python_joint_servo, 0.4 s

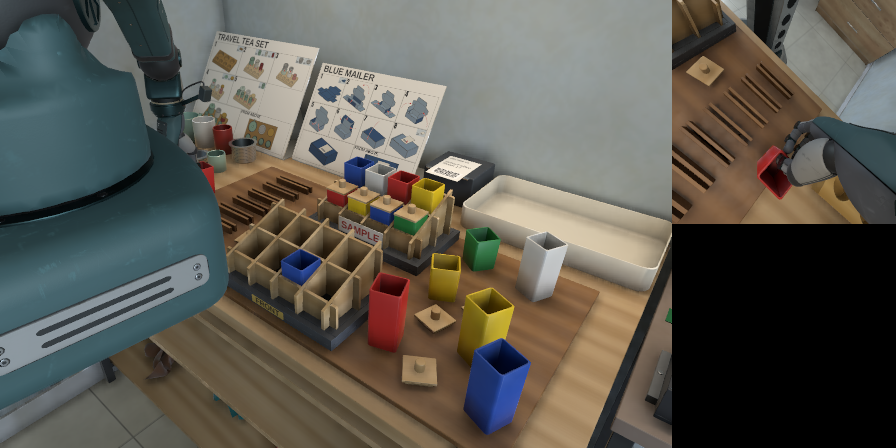R joints -60 80 48 52 -127, 413 550 81, 60 8 -80, -79 -10 -60, 0, tips 19 58 116, 24 67 100, 3 70 106. Torso joints 748. Base. Camera 19 -326 498, 57 64 -51, 75 -67 0
arm.servo_j([-1.056, 1.393, 0.838, 0.909, -2.218])
arm.gripper.move(0.000)
arm.move_thumb(0.019, 0.058, 0.116)
arm.move_index(0.024, 0.067, 0.100)
arm.move_middle(0.003, 0.070, 0.106)
torso.move(0.748)
base.move(0.000, 0.000, 0.000)

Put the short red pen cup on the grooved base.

arm.servo_j([-1.056, 1.372, 0.854, 0.916, -2.217])
arm.move_thumb(0.021, 0.065, 0.112)
arm.move_index(0.024, 0.066, 0.100)
arm.move_middle(0.003, 0.069, 0.106)
